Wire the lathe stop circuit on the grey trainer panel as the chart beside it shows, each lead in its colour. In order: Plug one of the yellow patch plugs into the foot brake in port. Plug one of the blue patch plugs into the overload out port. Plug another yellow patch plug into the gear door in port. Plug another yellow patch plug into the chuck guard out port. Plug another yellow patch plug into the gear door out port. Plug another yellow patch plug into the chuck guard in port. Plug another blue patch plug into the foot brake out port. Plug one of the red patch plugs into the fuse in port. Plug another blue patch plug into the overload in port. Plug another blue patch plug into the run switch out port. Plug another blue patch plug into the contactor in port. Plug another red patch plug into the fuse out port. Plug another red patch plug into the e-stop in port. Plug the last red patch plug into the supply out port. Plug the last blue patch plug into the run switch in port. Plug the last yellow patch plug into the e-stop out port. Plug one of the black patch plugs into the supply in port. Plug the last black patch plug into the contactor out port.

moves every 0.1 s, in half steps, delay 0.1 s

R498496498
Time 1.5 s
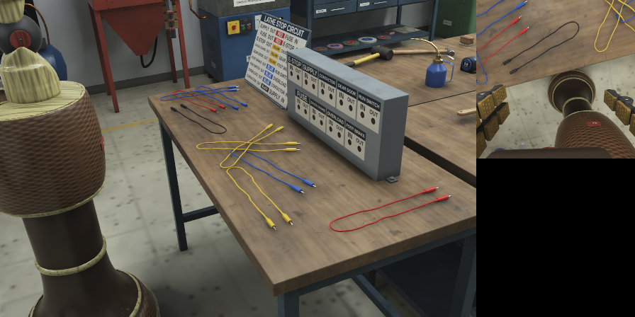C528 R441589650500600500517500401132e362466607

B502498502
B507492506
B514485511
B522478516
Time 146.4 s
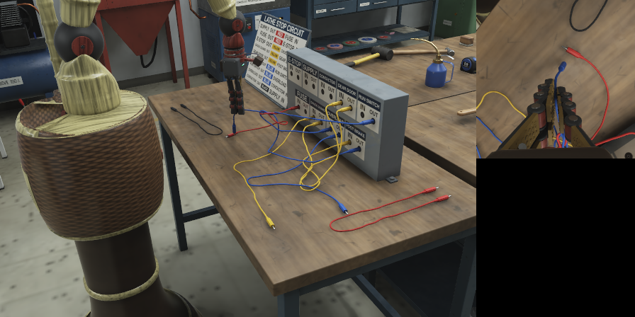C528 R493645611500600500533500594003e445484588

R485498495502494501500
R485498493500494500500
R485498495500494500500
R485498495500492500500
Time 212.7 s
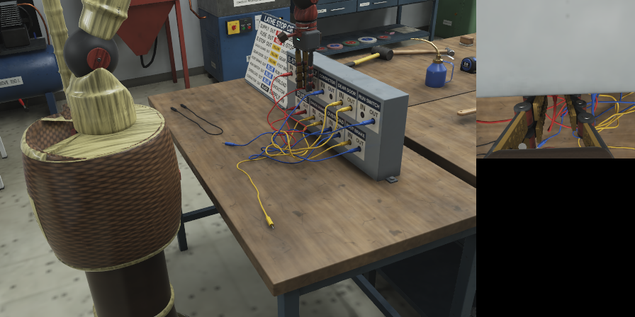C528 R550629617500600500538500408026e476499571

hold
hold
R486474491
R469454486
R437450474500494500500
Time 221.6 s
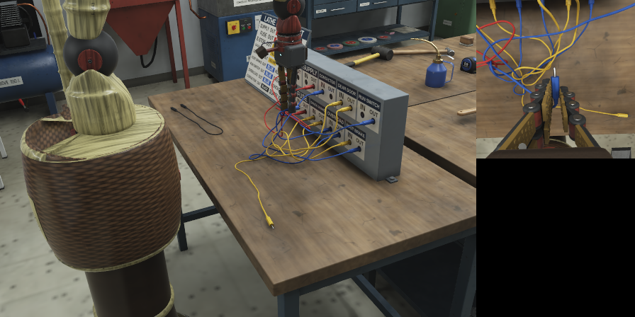C528 R532624560500600500538500408010e460480542

hold
hold
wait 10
R514498488
R531498476
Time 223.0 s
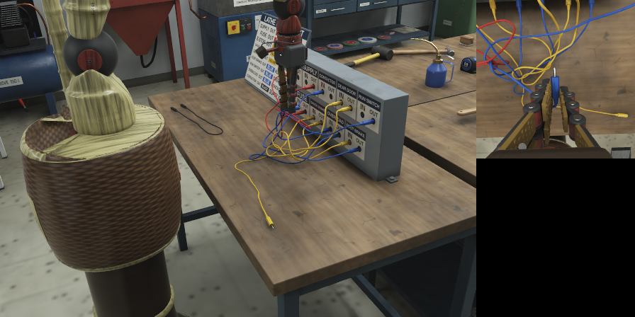C528 R532624560500600500538500408010e460480542

R539498470
R540498467
R540498467
R539496468
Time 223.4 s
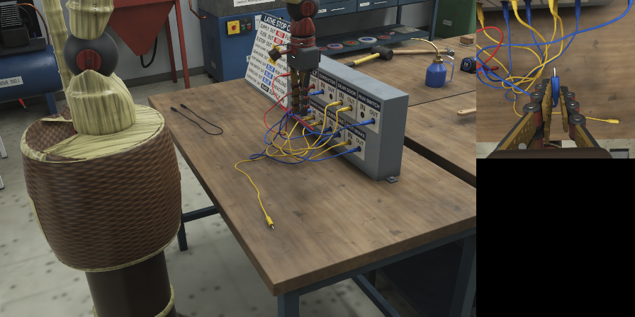C528 R541625554499600501538501408010e465482540

R537494470
R534496473
R520496483
hold
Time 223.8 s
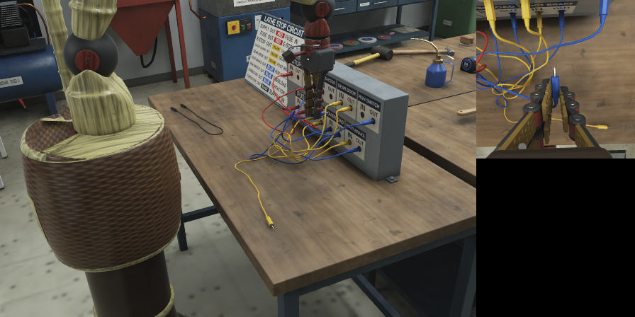C528 R549625548499600501538501408010e470485537

hold
hold
hold
hold
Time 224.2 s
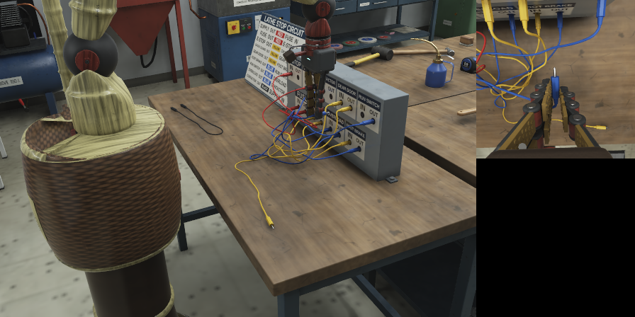C528 R549624548500600500538501408010e470485537

R514500488
R528502477
R534502473
R538500474
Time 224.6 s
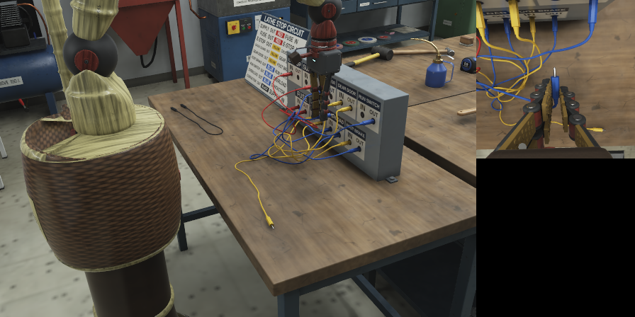C528 R553625545499600501538501408010e473487536

R538502480
R537504491499500497500
R532506510
R527506527
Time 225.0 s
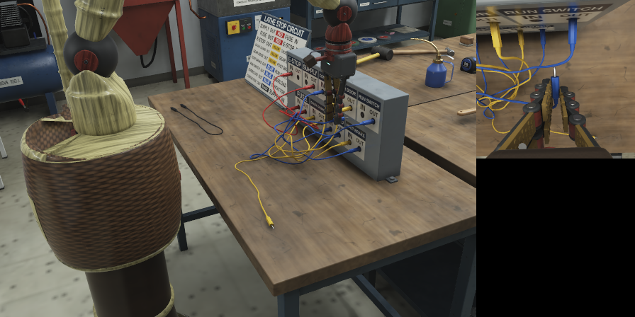C528 R561627542499600500538501408010e479491535

R525506535
R526506536
R526508531
R526506525
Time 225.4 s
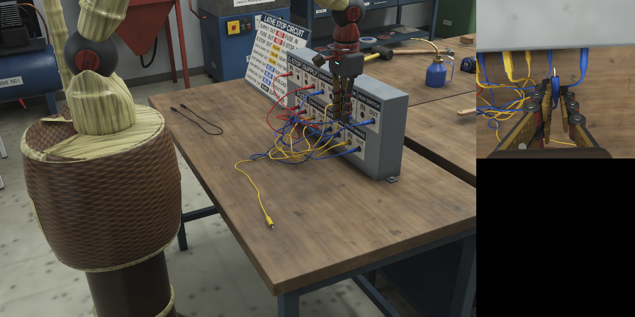C528 R568629549500600500538500408010e484495538

R515502513
R503498503
hold
hold
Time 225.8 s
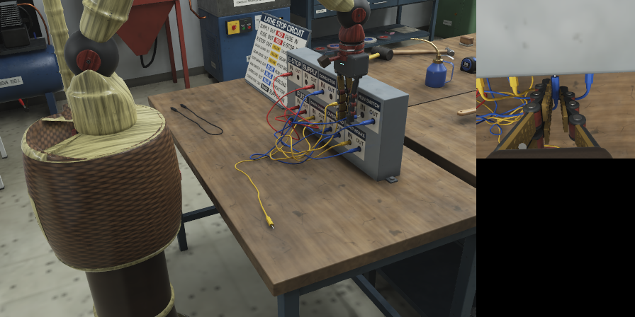C528 R571630552500600500538500408010e486498540

hold
hold
hold
hold
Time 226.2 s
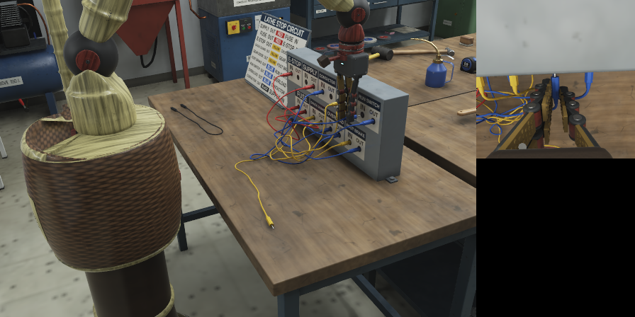C528 R571630552500600500538500408010e486498540

R497496501
hold
R497496501
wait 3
R497494501
R501494503
